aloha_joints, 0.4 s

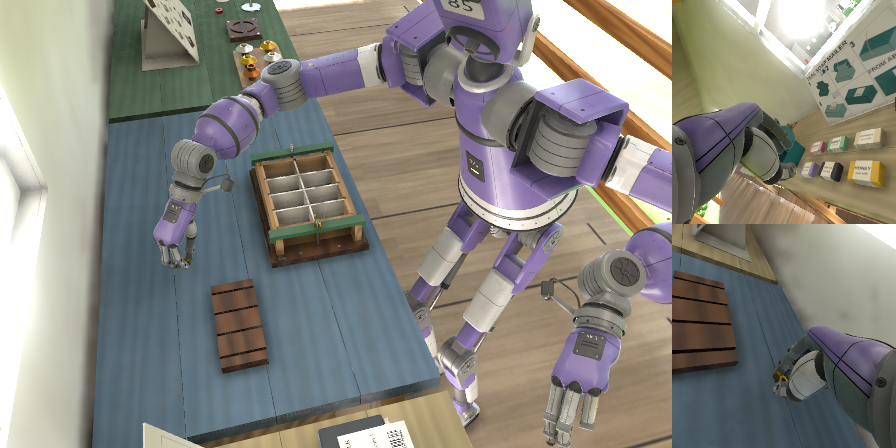R joints 94 41 -77 66 80 -47 -5, 655 -221 42, -1 0 -100, 88 47 -1, 8, tips 16 36 124, 23 57 126, 6 60 126, -10 37 62. L joints 119 116 -98 132 22 -50 59, 402 527 225, 39 41 -82, -81 -27 -52, 22, tips 15 -28 124, 23 -65 125, 7 -66 125, -10 -40 66. Torso joints 456. Base. Camera 848 666 946, -40 -61 -69, -83 55 0
[2.071, 2.018, -1.711, 2.298, 0.392, -0.877, 1.032, 0.23, 0.015, -0.028, 0.124, 0.023, -0.065, 0.125, 0.007, -0.066, 0.125, -0.010, -0.040, 0.066, 1.633, 0.714, -1.351, 1.154, 1.394, -0.823, -0.085, 0.08, 0.016, 0.036, 0.124, 0.023, 0.057, 0.126, 0.006, 0.060, 0.126, -0.010, 0.037, 0.062, 0.456, 0.000, 0.000, 0.000]

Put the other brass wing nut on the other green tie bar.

[2.072, 2.020, -1.705, 2.301, 0.397, -0.878, 1.028, 0.23, 0.015, -0.029, 0.124, 0.023, -0.065, 0.125, 0.007, -0.066, 0.125, -0.010, -0.040, 0.065, 1.745, 0.898, -1.355, 1.424, 1.426, -0.931, -0.001, 0.00, 0.016, 0.046, 0.121, 0.023, 0.054, 0.124, 0.006, 0.053, 0.123, -0.010, 0.037, 0.062, 0.455, 0.000, 0.000, 0.000]
